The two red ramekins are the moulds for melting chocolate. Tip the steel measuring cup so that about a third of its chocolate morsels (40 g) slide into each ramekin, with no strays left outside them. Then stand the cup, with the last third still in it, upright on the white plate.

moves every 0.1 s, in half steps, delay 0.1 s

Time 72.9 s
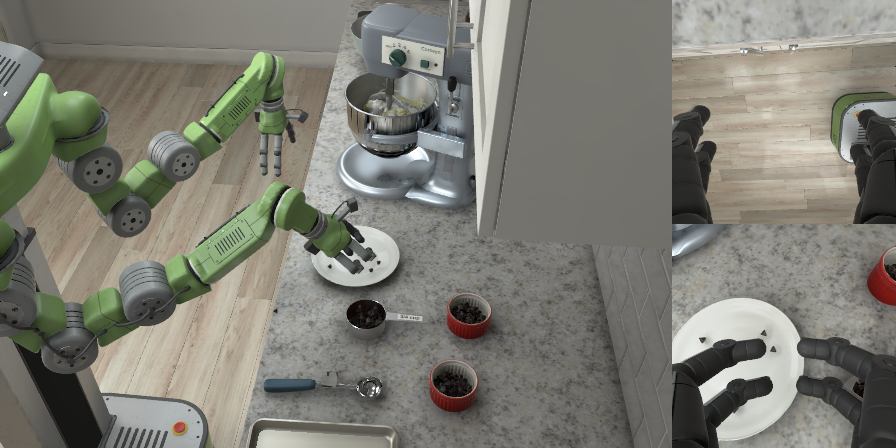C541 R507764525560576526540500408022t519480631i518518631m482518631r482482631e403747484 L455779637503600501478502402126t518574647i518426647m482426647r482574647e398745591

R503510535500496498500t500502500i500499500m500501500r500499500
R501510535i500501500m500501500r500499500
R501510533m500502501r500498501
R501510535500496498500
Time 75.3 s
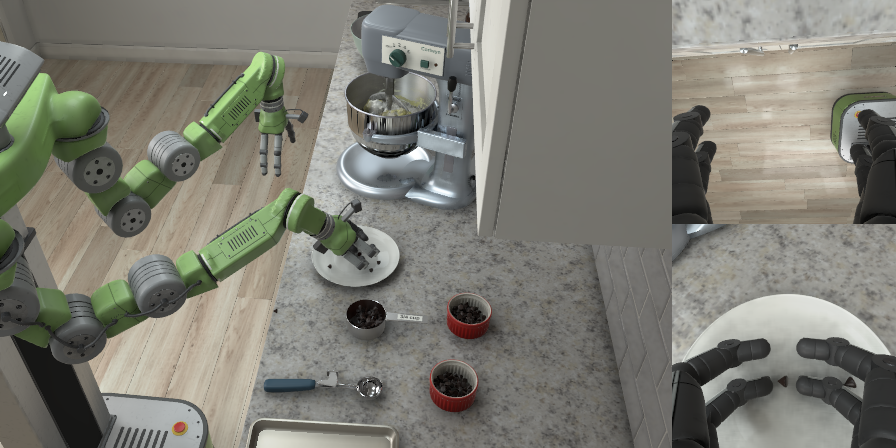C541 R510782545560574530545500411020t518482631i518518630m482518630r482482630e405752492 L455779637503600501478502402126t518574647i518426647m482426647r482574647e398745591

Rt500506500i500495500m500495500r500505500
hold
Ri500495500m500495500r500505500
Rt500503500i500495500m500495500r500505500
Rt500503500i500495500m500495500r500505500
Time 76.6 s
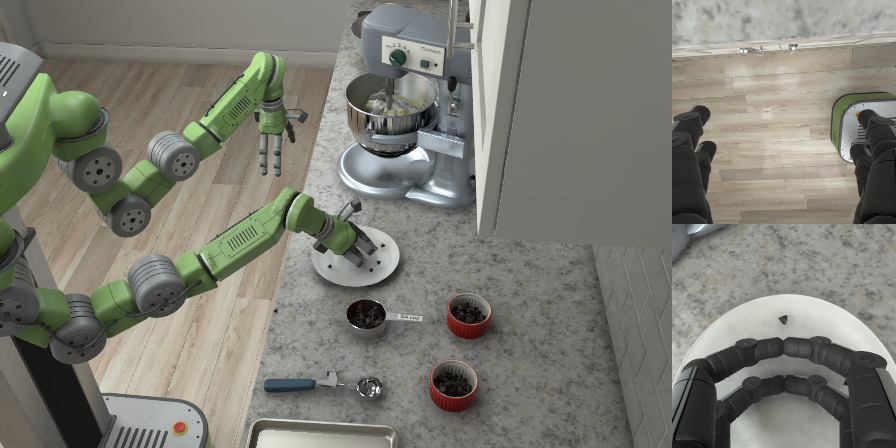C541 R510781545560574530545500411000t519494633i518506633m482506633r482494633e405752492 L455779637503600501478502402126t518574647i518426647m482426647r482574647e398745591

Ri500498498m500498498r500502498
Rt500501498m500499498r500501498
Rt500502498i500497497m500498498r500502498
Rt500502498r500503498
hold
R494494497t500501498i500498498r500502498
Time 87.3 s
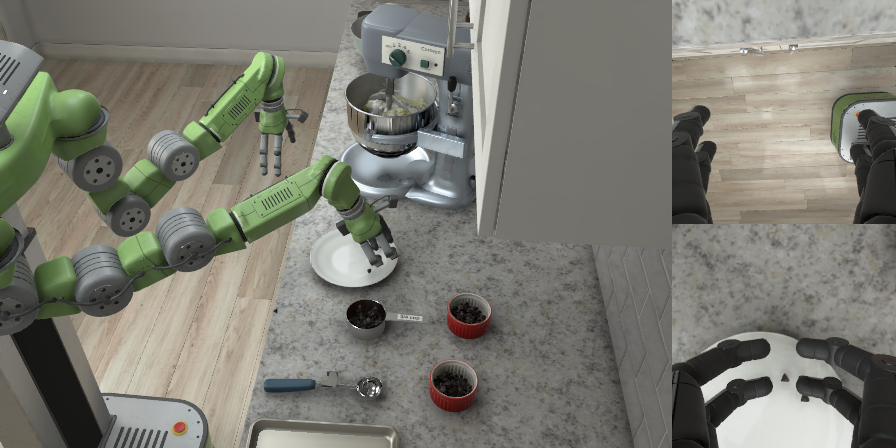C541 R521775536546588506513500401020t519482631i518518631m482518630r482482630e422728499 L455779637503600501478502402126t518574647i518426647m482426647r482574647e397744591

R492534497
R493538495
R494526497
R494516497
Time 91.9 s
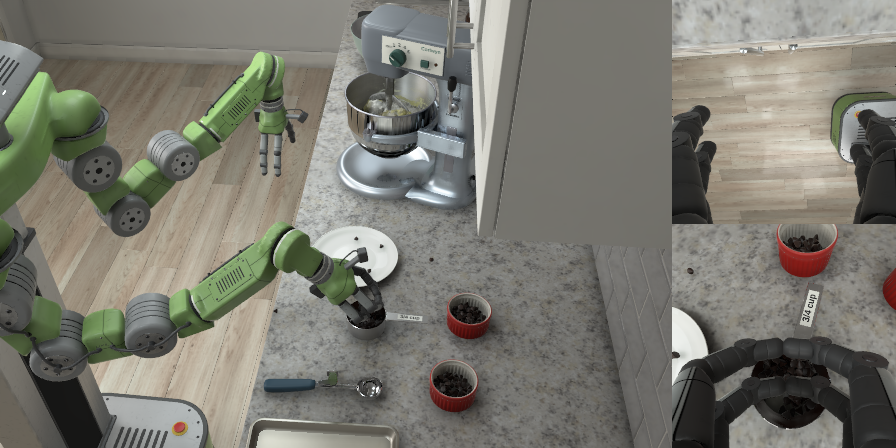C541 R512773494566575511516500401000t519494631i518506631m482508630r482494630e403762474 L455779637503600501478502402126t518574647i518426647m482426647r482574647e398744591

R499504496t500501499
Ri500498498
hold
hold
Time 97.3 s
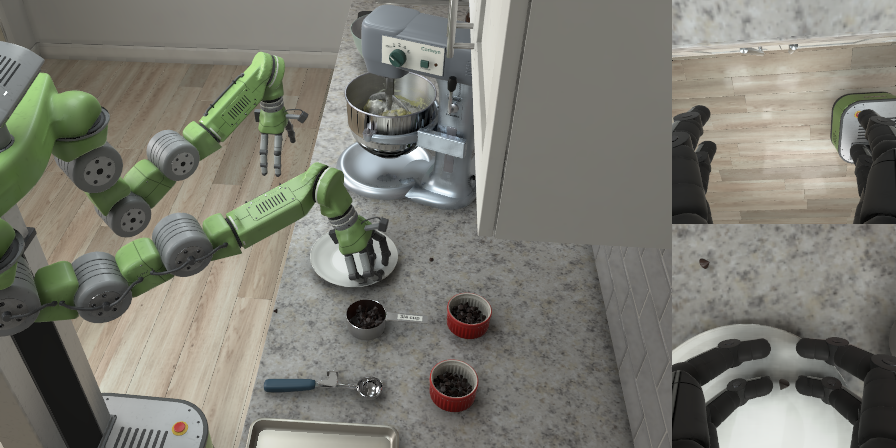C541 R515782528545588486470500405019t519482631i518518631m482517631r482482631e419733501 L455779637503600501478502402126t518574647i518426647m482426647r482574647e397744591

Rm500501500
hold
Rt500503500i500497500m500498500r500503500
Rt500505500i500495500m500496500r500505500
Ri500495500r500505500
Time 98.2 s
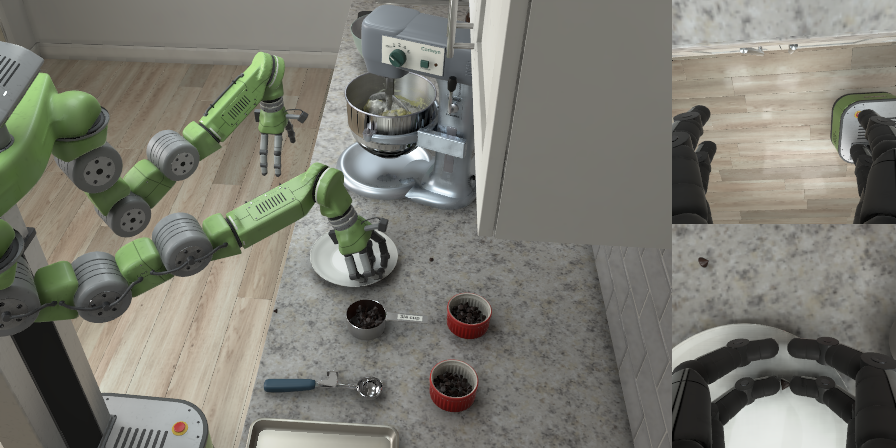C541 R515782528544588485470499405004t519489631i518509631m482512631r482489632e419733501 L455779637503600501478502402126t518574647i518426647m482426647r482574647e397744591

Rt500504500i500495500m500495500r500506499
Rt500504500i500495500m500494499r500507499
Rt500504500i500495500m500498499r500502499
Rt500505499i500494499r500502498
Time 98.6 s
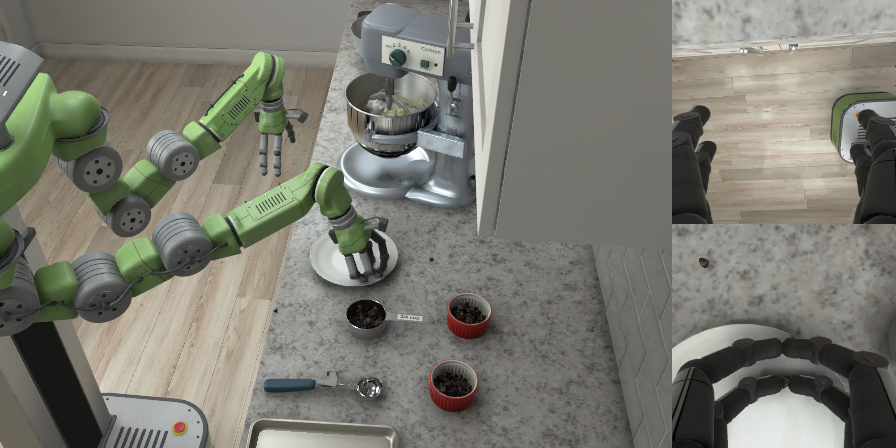C541 R515782528544588485470500405000t519493632i518506632m482511632r482491633e419733501 L455779637503600501478502402126t518574647i518426647m482426647r482574647e397744591

Rt500505499
Rt500506499
Rt500502498i500495497m500497498r500504498
Rt500503497m500496498r500505498
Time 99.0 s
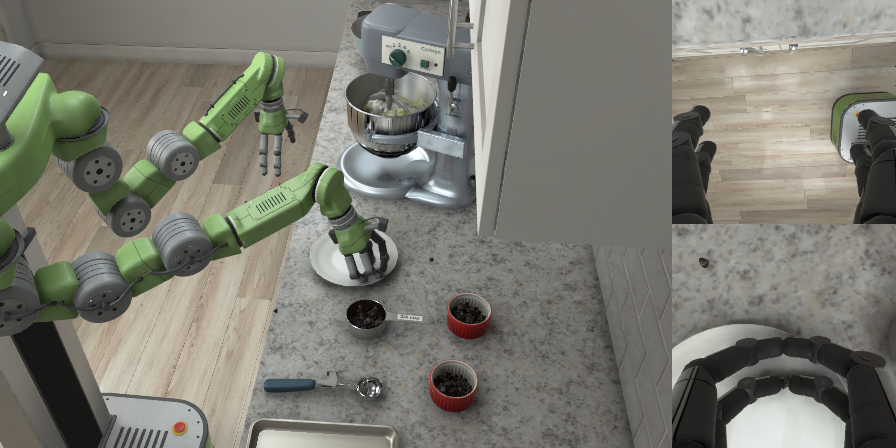C541 R515782528544588485470500405000t519494633i518506633m482511631r482490632e419733501 L455779637503600501478502402126t518574647i518426647m482426647r482574647e397744591

hold
hold
hold
hold
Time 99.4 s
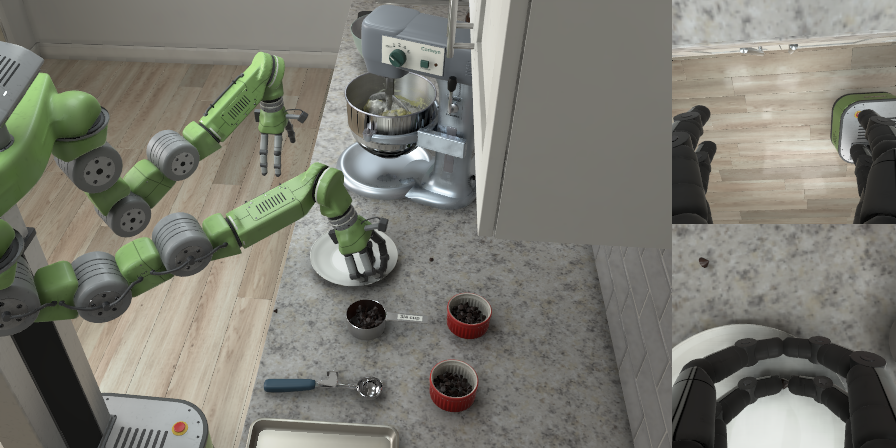C541 R515782528544588485470500405000t519494632i518506633m482511631r482491632e419733501 L455779637503600501478502402126t518574647i518426647m482426647r482574647e397744591

R496498497
R497490495
R497476493500500498500
R496462487501498496500
R492448471501494494500
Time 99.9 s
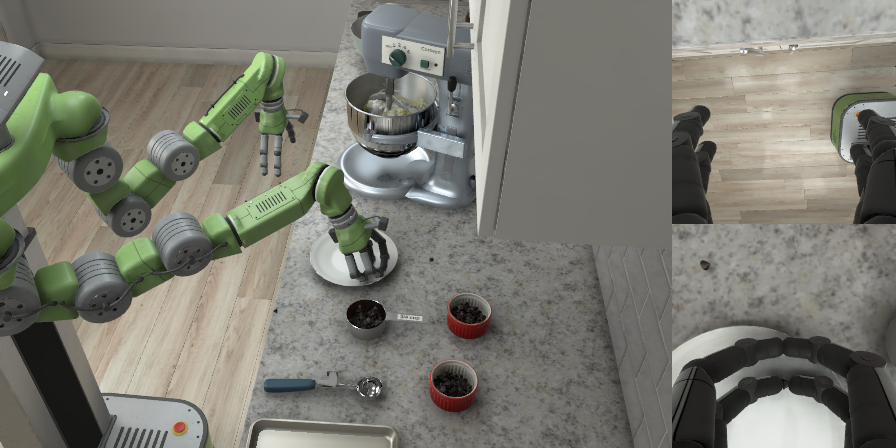C541 R516780527545588485470500405000t519494632i518506633m482511631r482491632e418732500 L455779637503600501478502402126t518574647i518426647m482426647r482574647e397744591

R489444448499488492500
R489448422498482486500
R485462405496478483500
R485478393495476481500
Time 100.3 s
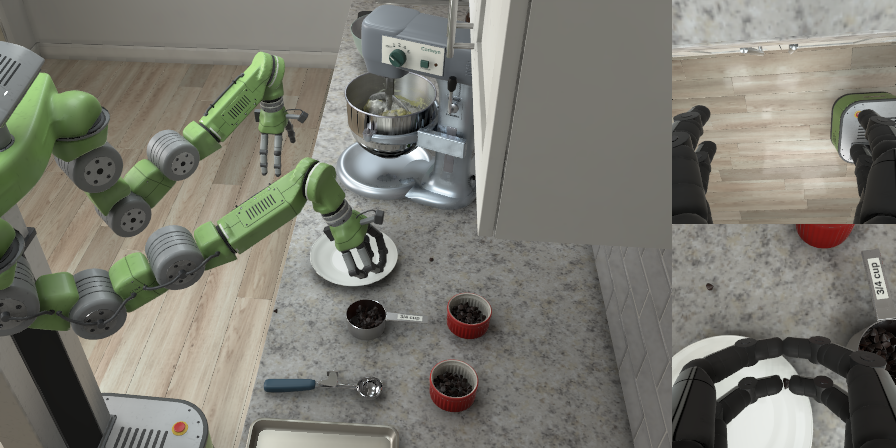C541 R514769516553584490479501402000t519494632i518506633m482511631r482491632e412742491 L455779637503600501478502402126t518574647i518426647m482426647r482574647e397744591

R485494395495476479500
R487514407497480481500
R488526428498484486500
R493532452497490492500
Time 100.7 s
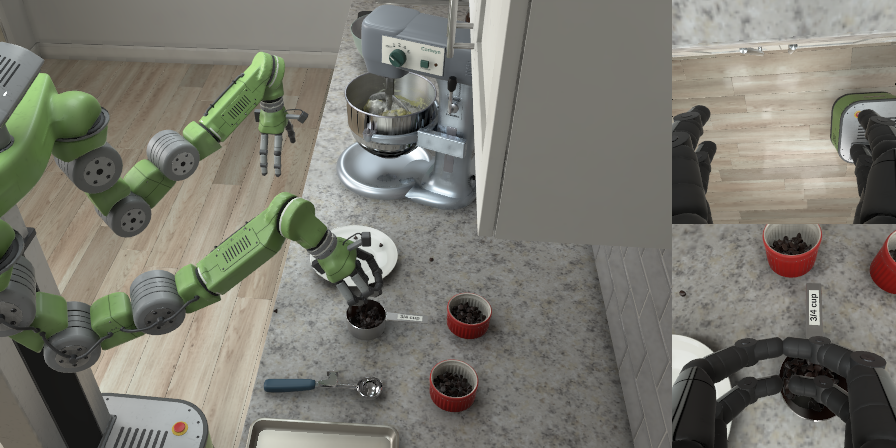C541 R512769497565576497495501400000t519494632i518506633m482511631r482491632e404757478 L455779637503600501478502402126t518574647i518426647m482426647r482574647e397744591

R495530475
R499518492
R498506498500500500500
hold
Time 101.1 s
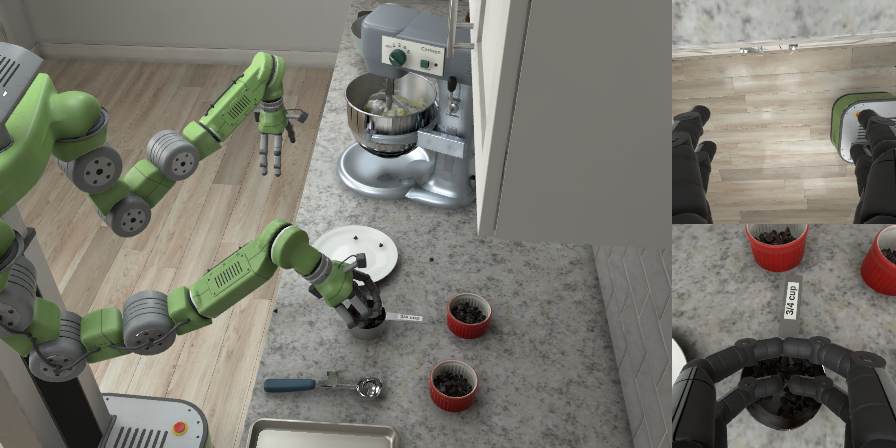C541 R512774492567574499498500400000t519494632i518506633m482511631r482491632e402761476 L455779637503600501478502402126t518574647i518426647m482426647r482574647e398744591

hold
hold
hold
Rt500501498i500497497m500497498r500503498
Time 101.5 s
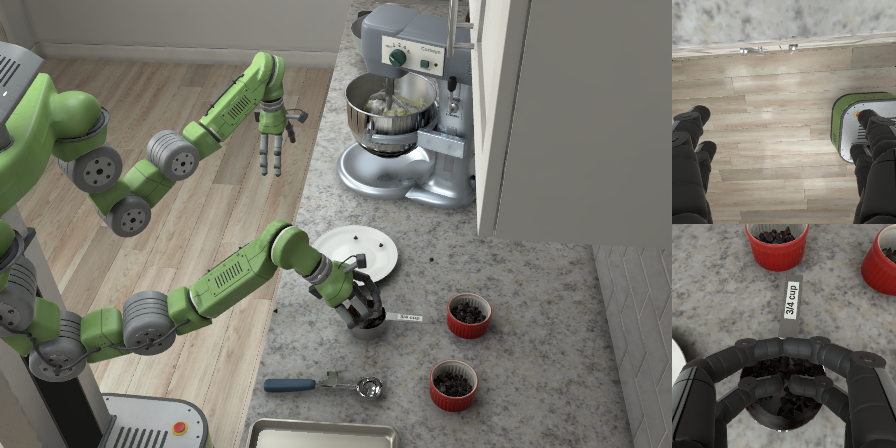C541 R512774492567574499498500400000t519494632i518506633m482511631r482491632e402761476 L455779637503600501478502402126t518574647i518426647m482426647r482574647e397744591

Rt500496498i500503498m500501499r500498498
Rt500490500i500510498m500506499r500493499
Rt500489501i500512499m500506499r500492499
Rt500493500m500505500r500493500
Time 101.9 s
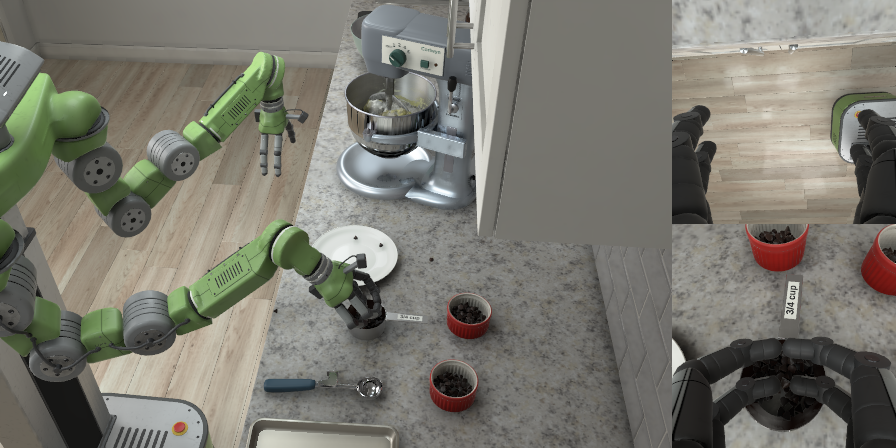C541 R512774492567574499498500400008t519487632i518511630m482514631r482487631e402761476 L455779637503600501478502402126t518574647i518426647m482426647r482574647e398744591

Rr500497500
Rm500501500
Rt500500499
hold
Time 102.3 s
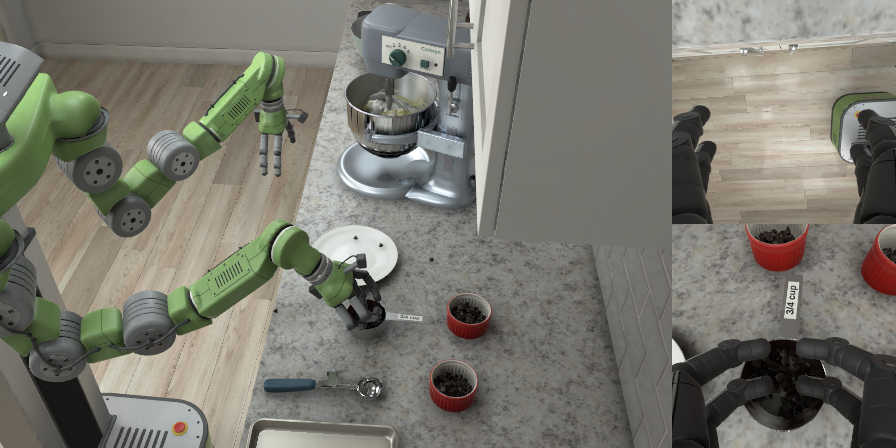C541 R512774492567574499498500400020t519482631i518518631m482518631r482482631e402761476 L455779637503600501478502402126t518574647i518426647m482426647r482574647e398744591

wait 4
R498500500
hold
hold
R500496502
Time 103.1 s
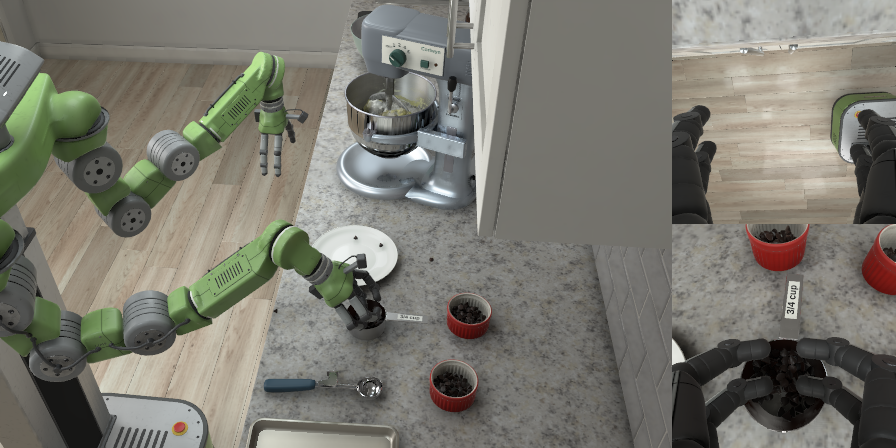C541 R512774492567574499498500400020t519482630i518518631m482518631r482482631e402761476 L455779637503600501478502402126t518574647i518426647m482426647r482574647e397744591

R502484514500496500500
R504474531500492500500
R508474558500484502500
R515482583499480504500
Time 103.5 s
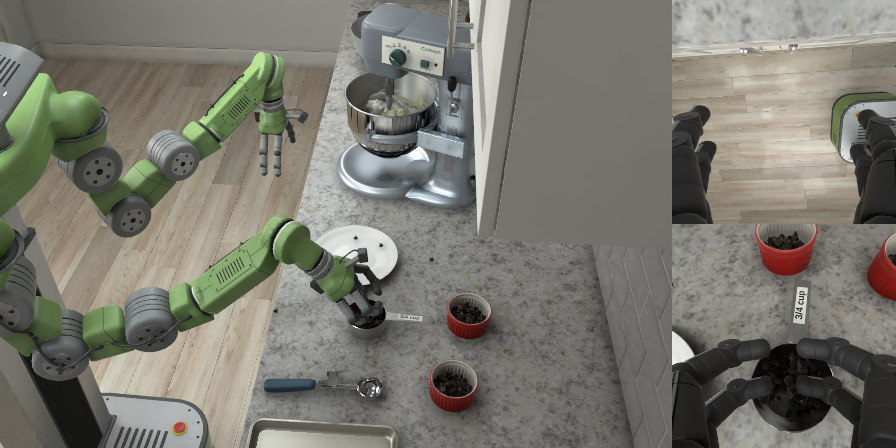C541 R513771497567575501502500400020t519482630i518518631m482518631r482482631e404757479 L455779637503600501478502402126t518574647i518426647m482426647r482574647e397744591

R516490599499476504500
R517496605500474502500
R517502607502474502500
R517504605502474502500
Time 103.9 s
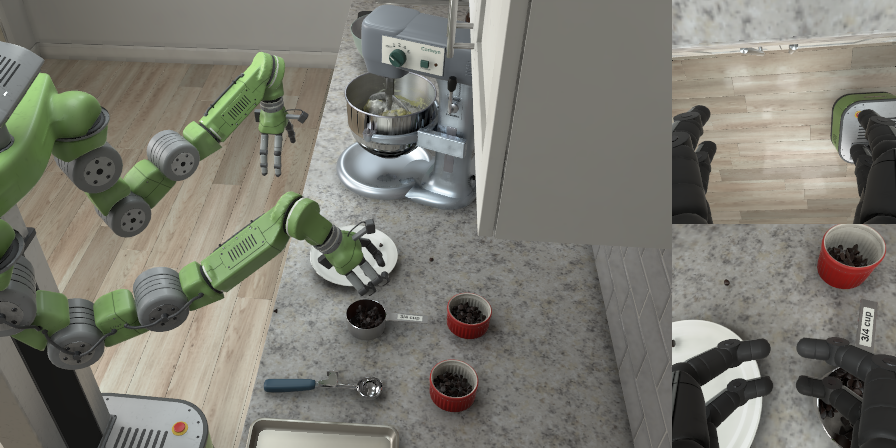C541 R517770518563577511519499402020t519482630i518518631m482518631r482482631e410749487 L455779637503600501478502402126t518574647i518426647m482426647r482574647e397744591

R518508603500474502500
R518510603500474502500
R517510595500476502500
R515510583502480502500
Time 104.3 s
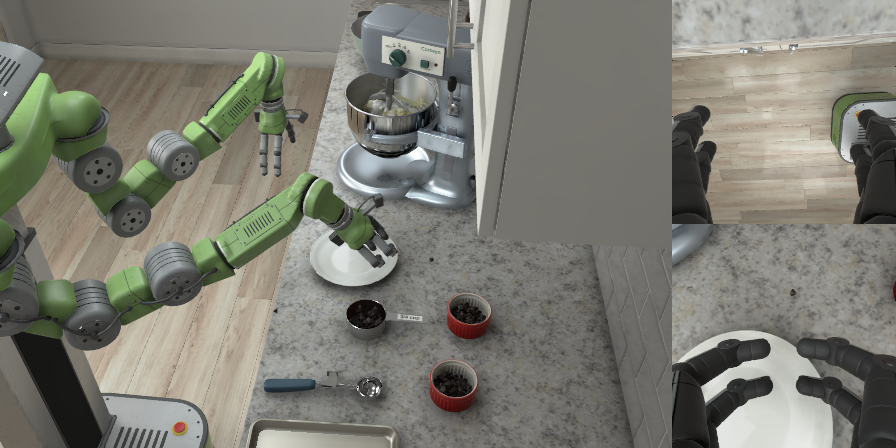C541 R520772540558578522536499407020t519482630i518518631m482518631r482482631e416739496 L455779637503600501478502402126t518574647i518426647m482426647r482574647e397744591

R509508562502484500500
R504506541502488500500
R501502520
hold
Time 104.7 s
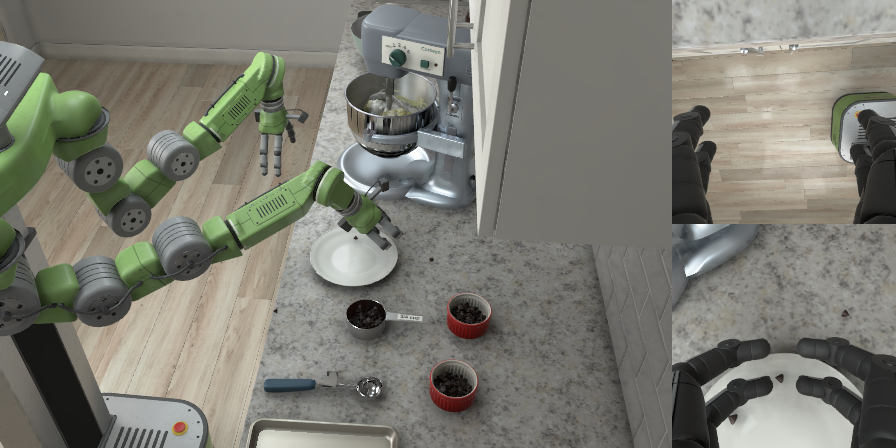C541 R523774552555579528545500411020t519482630i518518631m482518631r482482631e420732500 L455779637503600501478502402126t518574647i518426647m482426647r482574647e397744591

hold
hold
hold
hold
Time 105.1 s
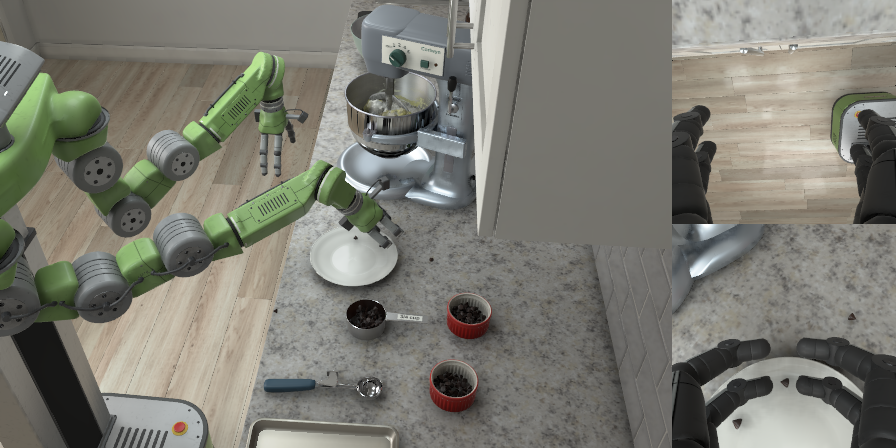C541 R523774553555579528546500411020t519482630i518518631m482518631r482482631e420732500 L455779637503600501478502402126t518574647i518426647m482426647r482574647e397744591

R496516497
R498534498
R497538495
R497526495
R496516497
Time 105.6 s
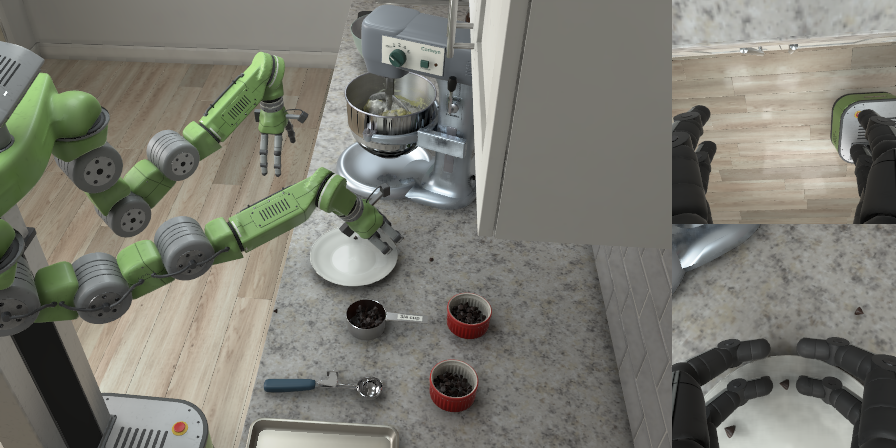C541 R523780553555579528546500411020t519482630i518518631m482518631r482482631e420736500 L455779637503600501478502402126t518574647i518426647m482426647r482574647e397744591

R496512497
hold
hold
hold
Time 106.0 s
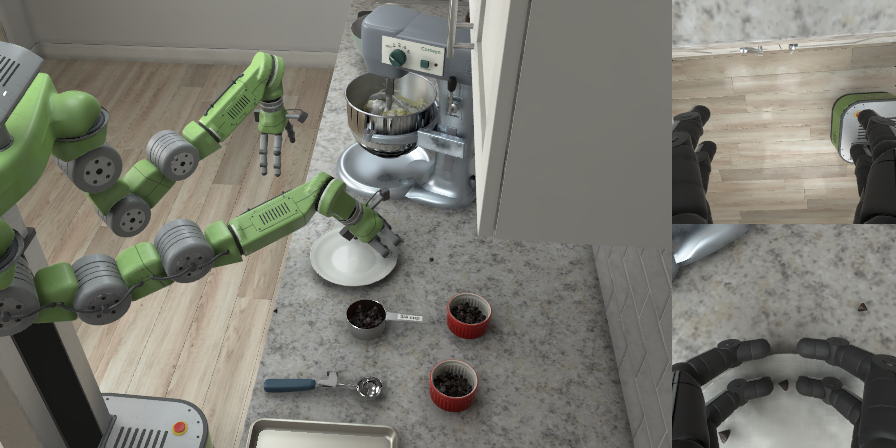C541 R523781553555579528545500411020t519482630i518518631m482518630r482483630e420736500 L455779637503600501478502402126t518574647i518426647m482426647r482574647e397744591

Rt500503500i500497500m500498501r500502501
Rt500505500i500495500m500496501r500504501
Ri500495500r500504500
Rt500504500i500495500m500496500r500505500
Rt500503500i500495500m500496500r500505500
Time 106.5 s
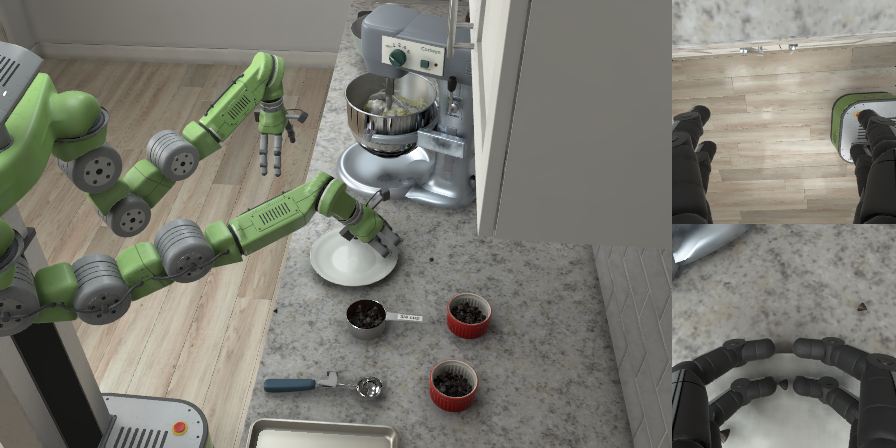C541 R523781553555579528545500411011t519487630i518513631m482514630r482486630e420736500 L455779637503600501478502402126t518574647i518426647m482426647r482574647e397744591

Rt500503500i500495500m500496501
Rt500503500i500495500m500496501r500504501
Rt500504500i500495500m500496501r500504501
Rt500504500i500495500m500495500r500505500
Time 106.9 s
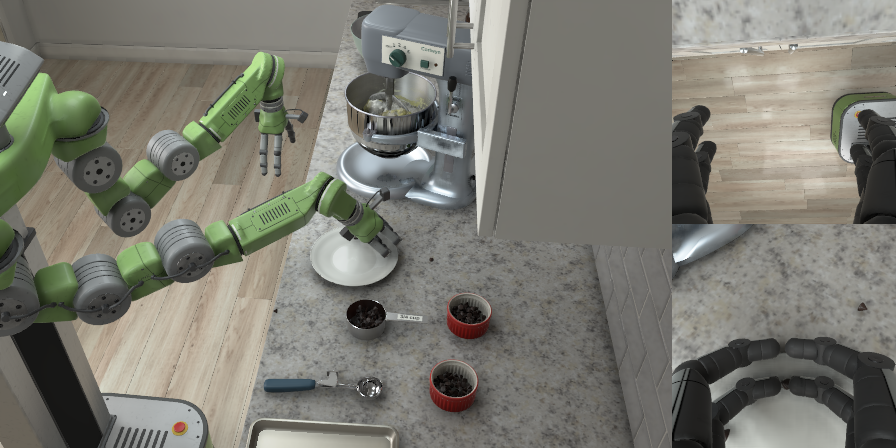C541 R523781553555579528545500411001t519491631i518508631m482511631r482490631e420736500 L455779637503600501478502402126t518574647i518426647m482426647r482574647e397744591

Rt500504500i500495500m500494500r500506500
Rt500504500i500494499m500494499r500506499
Rt500505499i500494499m500499499r500501499
Rt500506499
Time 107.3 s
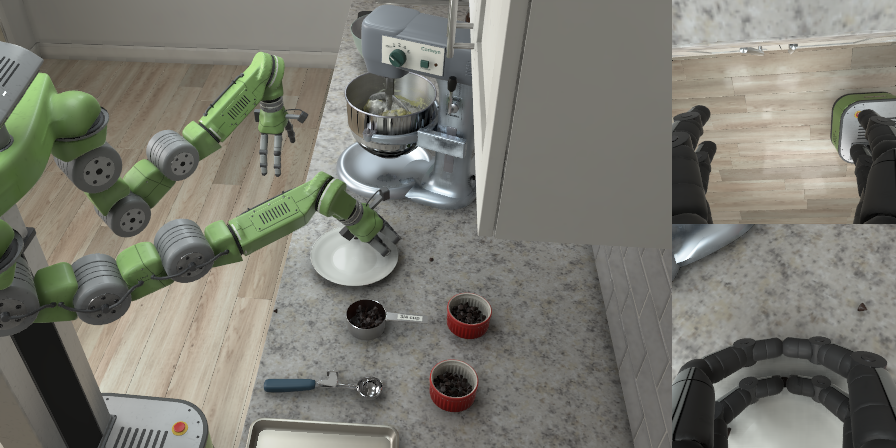C541 R523781553555579528545500411000t519493632i518505632m482509632r482492632e420736500 L455779637503600501478502402126t518574647i518426647m482426647r482574647e397744591

Rt500506498
Rt500502497i500495496m500496499r500503499
Rt500502497i500494496r500504499
Rm500496499
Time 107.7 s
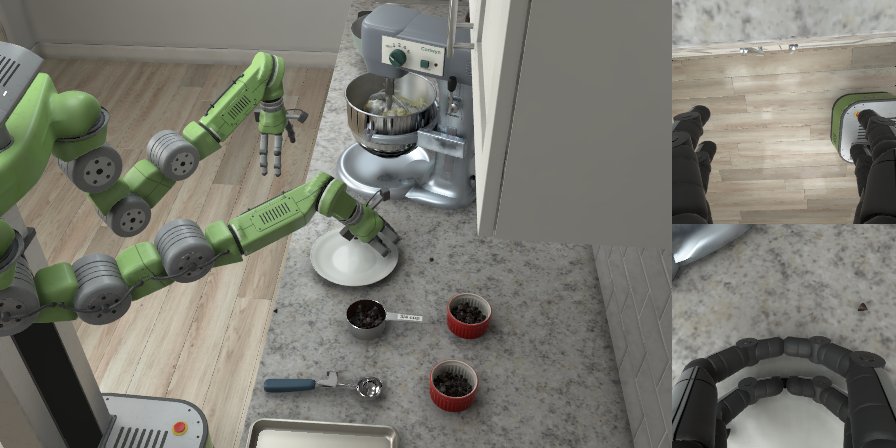C541 R523781553555579528545500411000t519494632i518506633m482509631r482491631e420736500 L455779637503600501478502402126t518574647i518426647m482426647r482574647e397744591

hold
hold
hold
hold
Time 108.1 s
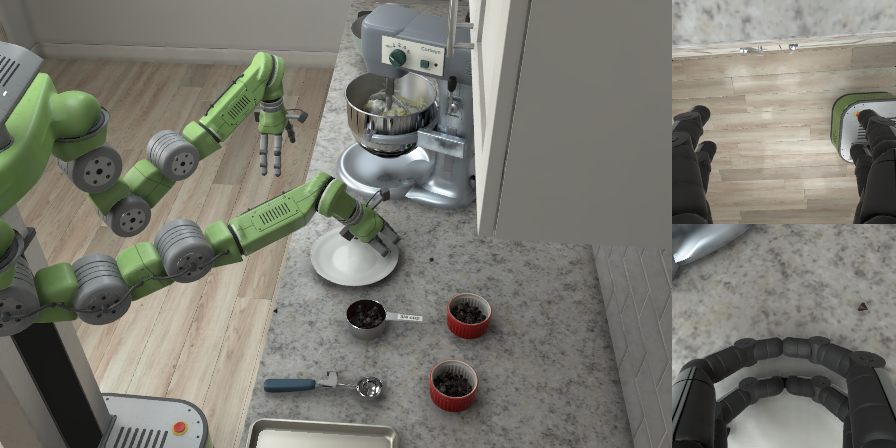C541 R523781553555579528545500411000t519493632i518505633m482509631r482492631e420736500 L455779637503600501478502402126t518574647i518426647m482426647r482574647e397744591

R496500497
R497492495
R495478491
R492466483
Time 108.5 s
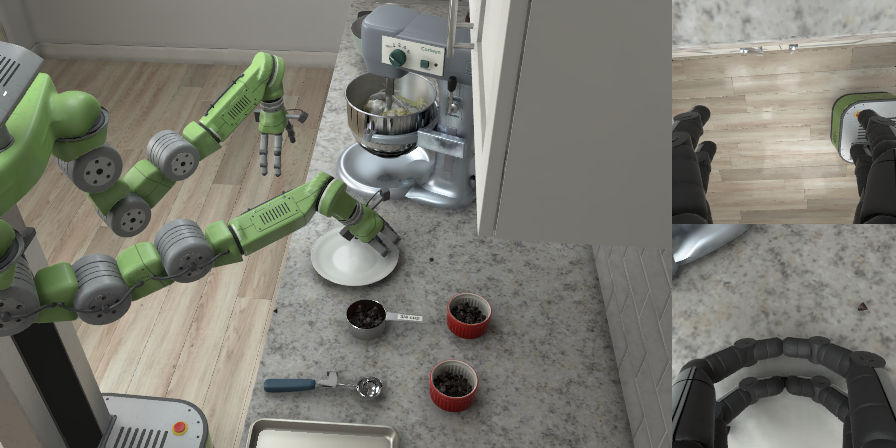C541 R523781552555579528546500411000t519493632i518505633m482509631r482492631e420735499 L455779637503600501478502402126t518574647i518426647m482426647r482574647e397744591

R489454464500504498500e490512482
R484450441500506498500e484524471
R479456420500506498500e479532461
R479462404502508498500e478534454
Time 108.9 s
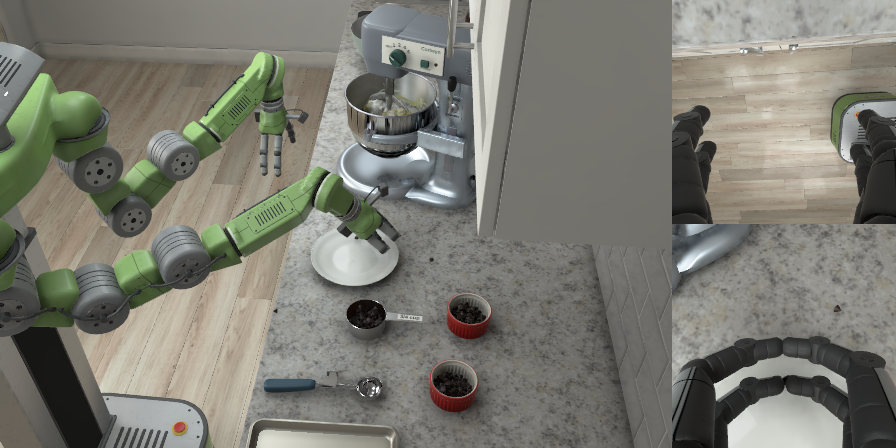C541 R521772544556578527543500410000t519493632i518505633m482509631r482492631e416740494 L455779637503600501478502402126t518574647i518426647m482426647r482574647e397744591

R478474398502508498500e477538450
R477482394501508496500e477538450
R477490394501510496500
R477496394500510498500
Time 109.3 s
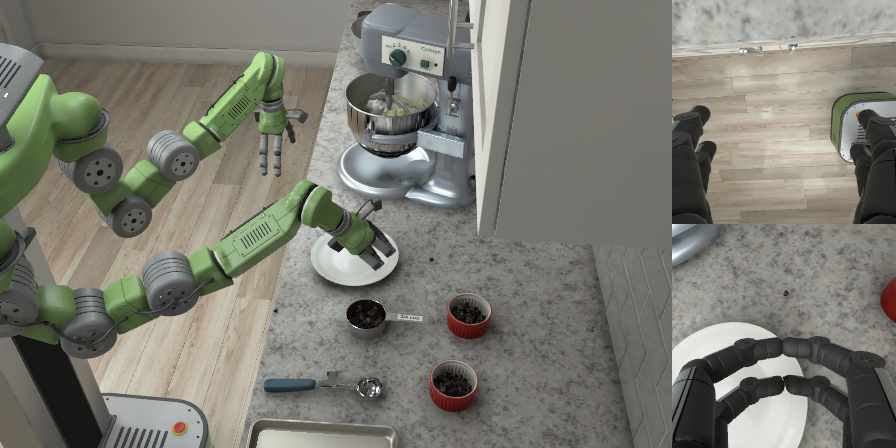C541 R517767523560576525538500408000t519493632i518505633m482509631r482492631e411749483 L455779637503600501478502402126t518574647i518426647m482426647r482574647e397744591

R477502394500510498500
R478510396500508498500
R481520408500508498500
R484526425500506498500
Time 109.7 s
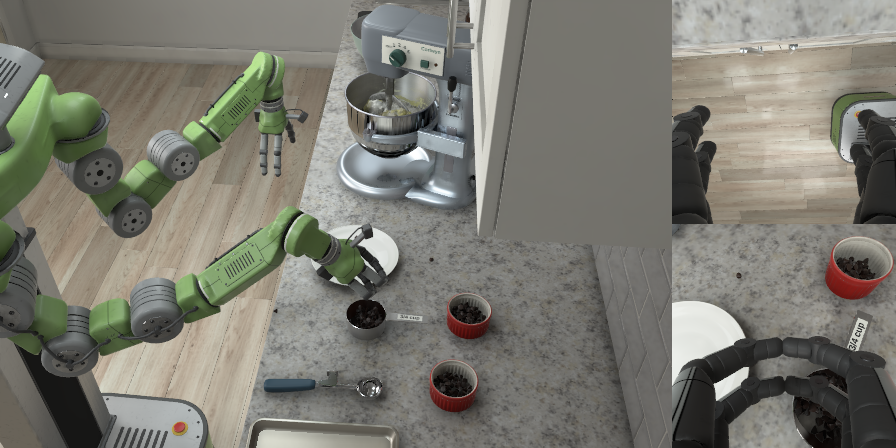C541 R513768503563575521532500405000t519493632i518505633m482507631r482494630e405756474 L455779637503600501478502402126t518574647i518426647m482426647r482574647e398744591

R489530450500504498500
R494526473
R497514490500502500500
R497506495i500497497
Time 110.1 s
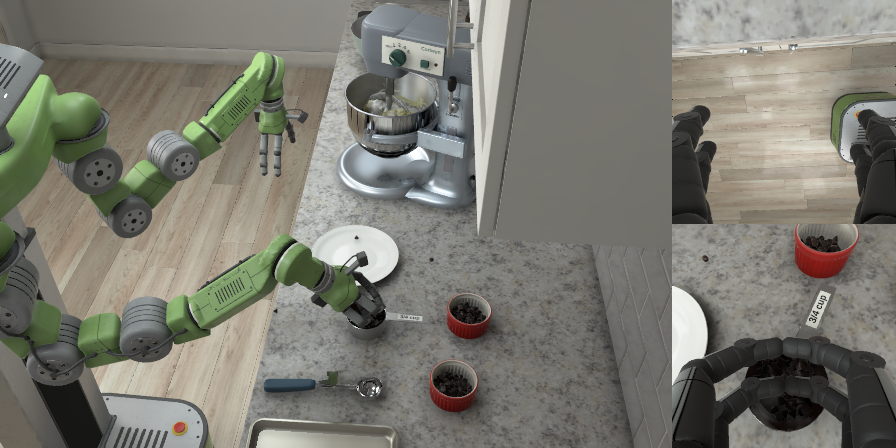C541 R512773494564574520530500405000t519493632i518505633m482507631r482494630e402760471 L455779637503600501478502402126t518574647i518426647m482426647r482574647e398744591

hold
Rt500502498
Ri500497497
Ri500497498
R498498500
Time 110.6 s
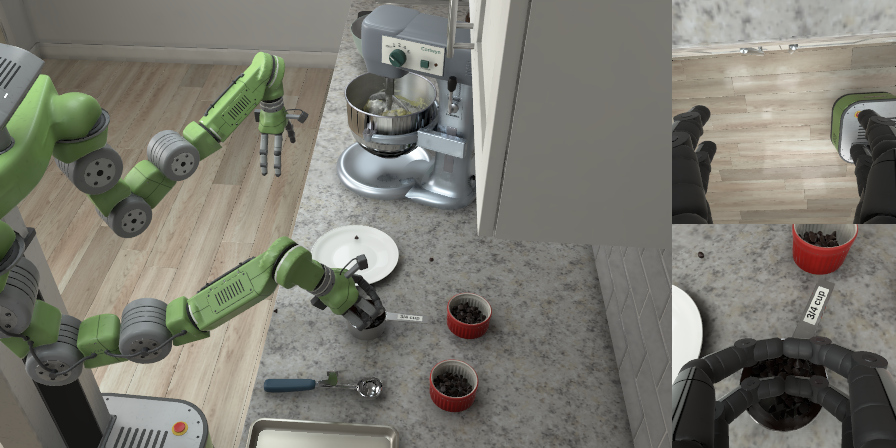C541 R512774494564574520529500404000t519494631i518506632m482507631r482494630e402760471 L455779637503600501478502402126t518574647i518426647m482426647r482574647e398744591

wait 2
Ri500498498
hold
Rt500501499
hold
L499498496t500497500i500503500m500503500r500497500
R494488499t500498499i500501499m500501499r500498499 L508496483t500492500i500509500m500509500r500491500
R490478499500502502500t500492500i500508500m500507500r500493500 L521492469502500498500t500488500i500512500m500512500r500488500
R480472501499502504500t500488501i500512500m500510500r500489500 L533488450t500490500i500511500m500511500r500489500
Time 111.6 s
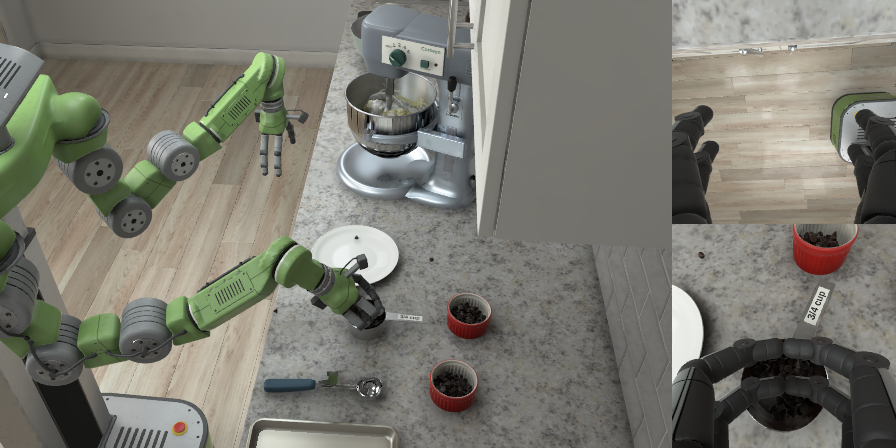C541 R511773494564574519529500404000t519492630i518507631m482508630r482492630e402759471 L457778635503600501478502402119t518568647i518433647m482433647r482567647e398744590

R469474506499504508500t500490500m500509500 L541488437502500498500t500492500i500511500m500511500r500489500
R454478510498506512500t500495499 L545488428500504498500t500494500i500511500m500511500r500489500
R444482512498510514500t500499499 L545488424501506496500t500495500i500511500m500511500r500489500
R438490511498510516500 L543486421501508496500t500494499i500511499m500511499r500489499
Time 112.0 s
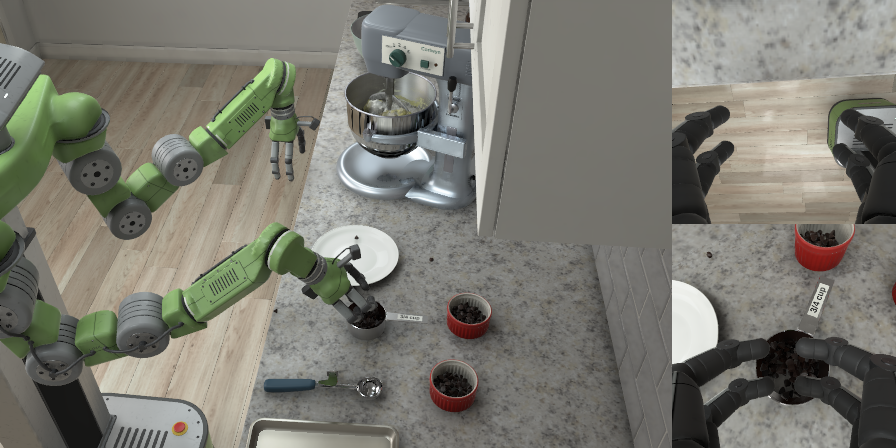C541 R504768495560578516526500403021t519481630i518518631m482517630r482483630e399756473 L466776623504600502476503403094t518557647i518447647m482447647r482553647e402744585

R436496513497510518500t500501500i500500499 L542486419499510496500t500493500i500511495m500511495r500489495
R436500513497510518500 L538488417499514496500t500492500i500512489m500512489r500488489
R436502513497510518500i500499500 L536488416499516496500t500491498i500513485m500513485r500487485
R438506511497510518500 L534490416496516497500t500491494i500511489m500511489r500489489
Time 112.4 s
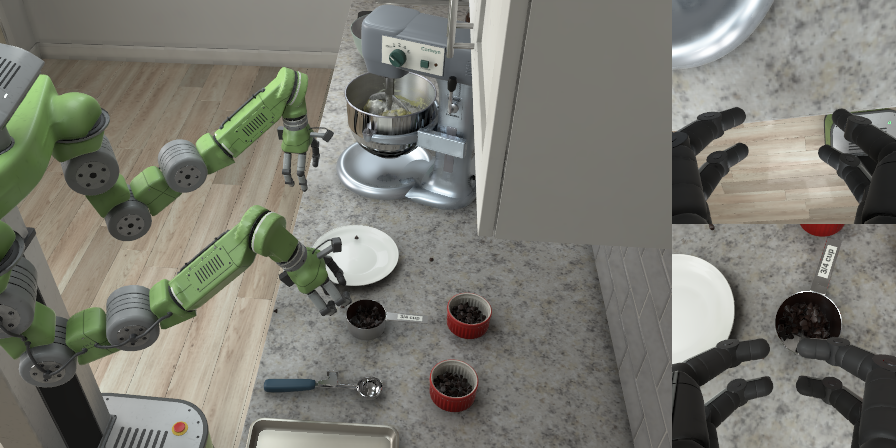C541 R492768498552585511519501402020t519482630i518518630m482518630r482482630e394754475 L475774607507600502469504405069t518547647i518463639m482463639r482537639e406744578

R438508511497510518500 L532488414496518497500t500491491i500510494m500510494r500490494
R438510513497508518500 L530490413496520497500t500491489i500510499m500510499r500490499
R438512513497508518500 L526488413496524497500t500489490i500511500m500511500r500489500
R438516511498510516500 L524490417496528497500t500490493i500505500m500505500r500495500
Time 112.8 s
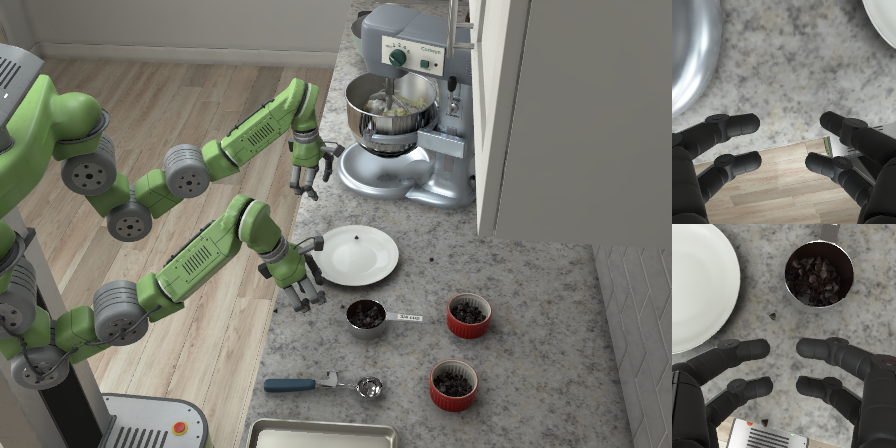C541 R479770500543590506512501401020t519482630i518518631m482518630r482482630e388752476 L482772589508600499457503410042t518534635i518476631m482476631r482524631e409743572

R440520512498510516500 L523492422494532497500t500491497i500504500m500504500r500496500
R448522511498508514500 L524492433494536497500t500493499
R458524508498506512500 L525492441494538497500t500495500
R471526504499504510500 L525492449494536497500t500495500
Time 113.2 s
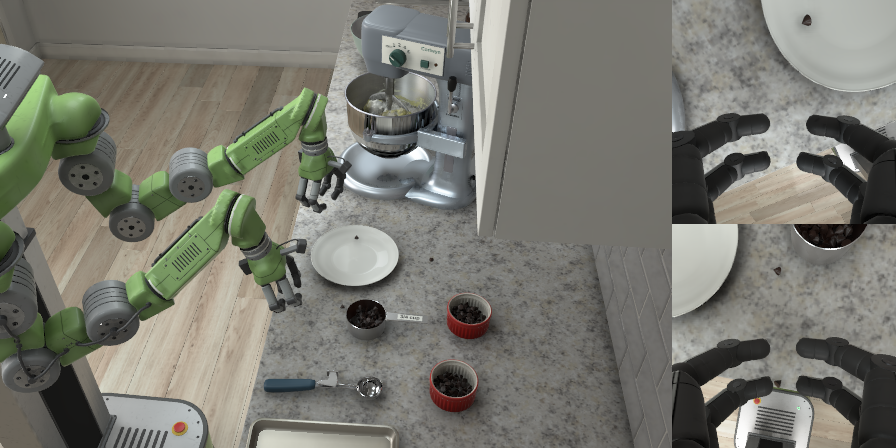C541 R468774503534594502506500400020t519482630i518518631m482518630r482482630e384755477 L487771574508599494437501423026t518523631i518481631m482481631r482518631e414741568

R484522502 L525494455492536497500t500500499i500501500m500501500r500499500
R492512499 L522494459493536495500t500497498i500506497m500506497r500494497
R496504499 L523496463495536495500t500498500i500500499m500500499r500500499e521488493
L523496465495536495500i500499500m500499500r500501500e525486493
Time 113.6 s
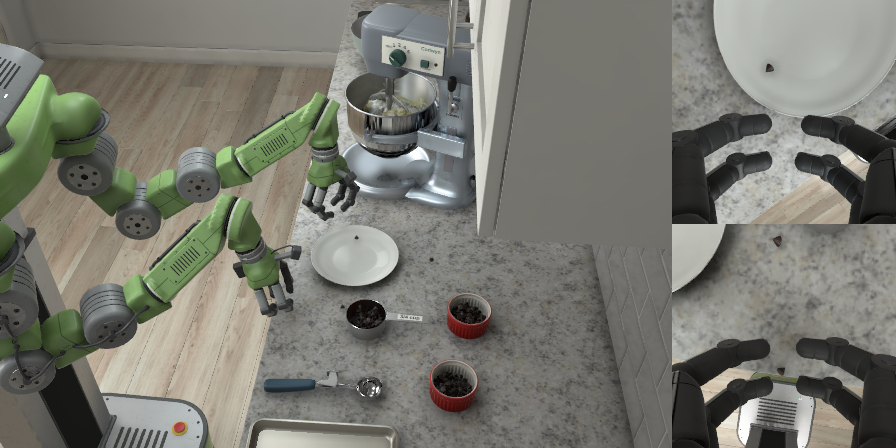C541 R465778503531595501504500400020t519482630i518518631m482518630r482482630e383756477 L493770565508599487419499441019t518520629i518485629m482485629r482515629e418739566

L523498467494536497500t500499501
L522502471494536497500
L524502473494536497500
L524504473494536497500
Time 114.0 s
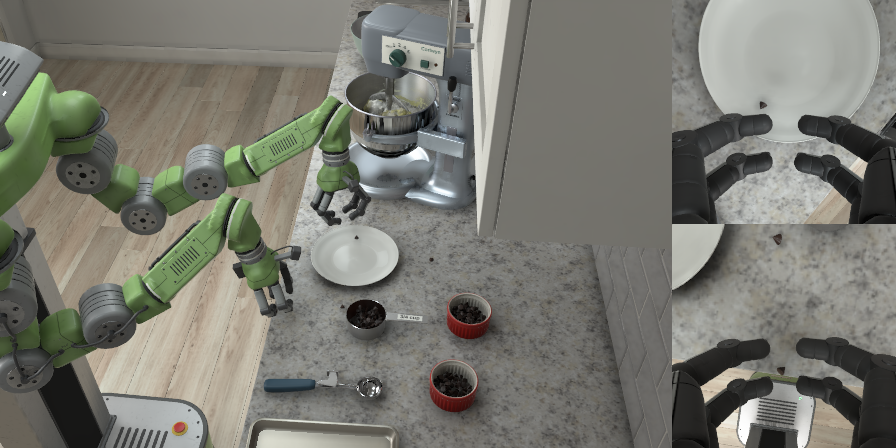C541 R465778503531595501505500400020t519482630i518518631m482518630r482482630e383756477 L498770559505598482407499464020t518518630i518483630m482483630r482517630e424737565

L524506475495536495500
L519512478495532495500
L514516484496528497500
L510518489496518497500
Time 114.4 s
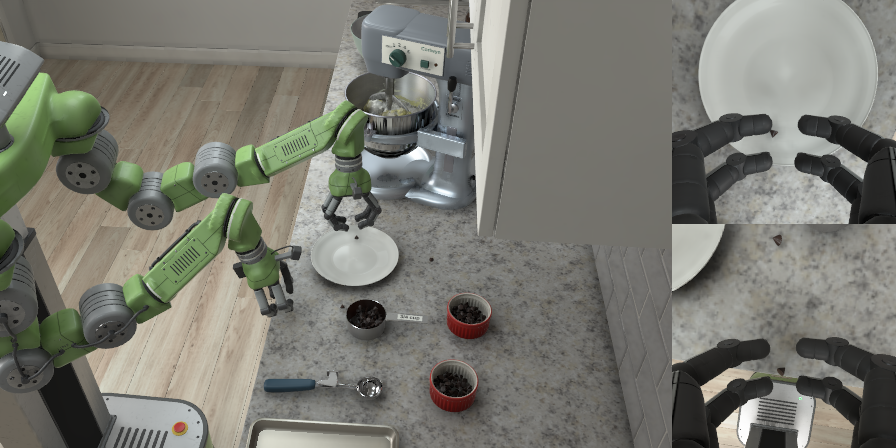C541 R465778503531595501505500400020t519482630i518518631m482518630r482482630e383756477 L503773554502597477401499488020t518518630i518483630m482483630r482517630e429736564

L505518493498510498500
L501514496
L498504498500502500500
hold
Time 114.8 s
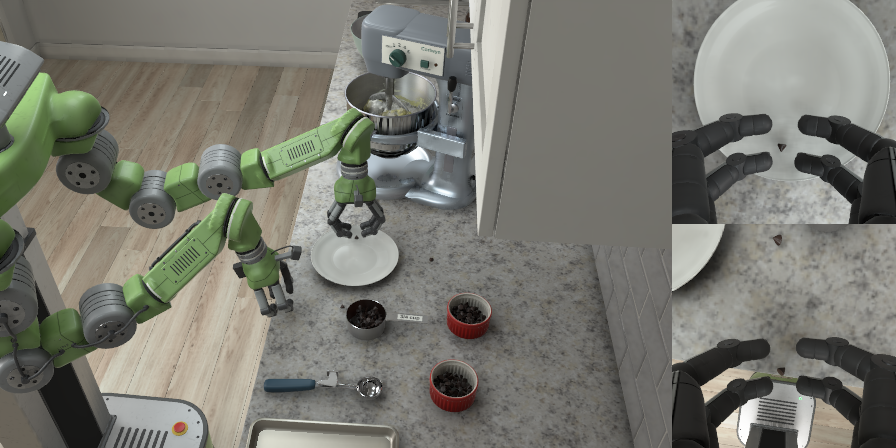C541 R465778503531595501505500400020t519482630i518518631m482518630r482482630e383756477 L505776553501597476400500495020t518518630i518483630m482483630r482517630e430737564

hold
R500518502 L498516500
R501534504 L500532502
R502538502 L498538502
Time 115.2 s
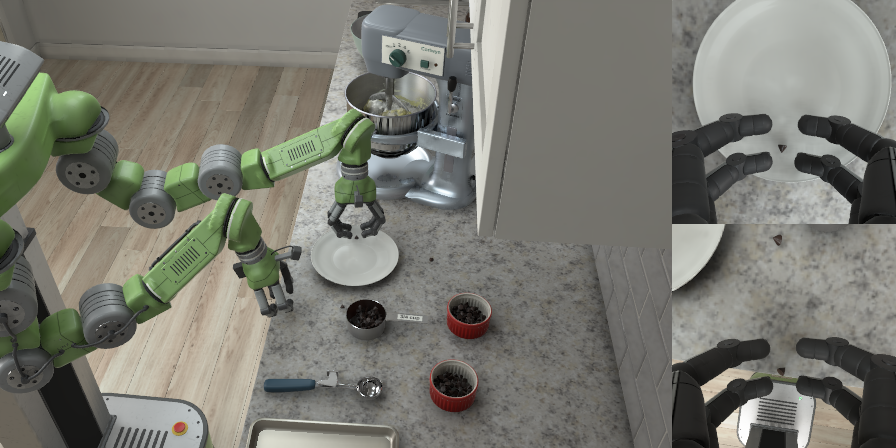C541 R465780504531595501504500400020t519482630i518518631m482518630r482482630e383758477 L505778553501597476400500495020t518518630i518483630m482483630r482517630e430740564

R502528502 L498526500
R498520500 L498516498
R498510500 L498510498
hold
